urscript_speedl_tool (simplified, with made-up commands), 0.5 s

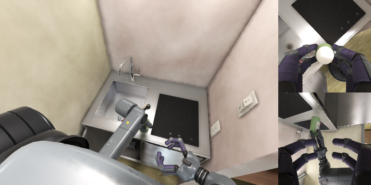R 113 672 186, -65 43 63, -66 11 -75, 42, tips 22 -31 156, 22 30 156, -22 30 155, -22 -30 156. L 33 748 365, 34 92 19, 50 -1 -86, 40, tips 22 30 175, 22 -29 175, -22 -31 175, -22 31 175. Camera 1748, 0 78 63, 100 0 0

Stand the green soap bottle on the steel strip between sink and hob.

right: speedl(in_tool([0.000, 0.000, 0.000, 0.00, 0.00, 0.00]), a=5)
right: rq_move(183)
right: set_thumb([0.000, 0.000, 0.000])
right: set_index([0.000, 0.000, 0.000])
right: set_middle([0.000, 0.000, 0.000])
right: set_ring([0.000, 0.000, 0.000])
left: speedl(in_tool([0.093, -0.127, 0.089, 0.02, 0.06, -0.05]), a=5)
left: rq_move(212)
left: set_thumb([0.000, 0.000, 0.000])
left: set_index([0.000, 0.000, 0.000])
left: set_middle([0.000, 0.000, 0.000])
left: set_ring([0.000, 0.000, 0.000])
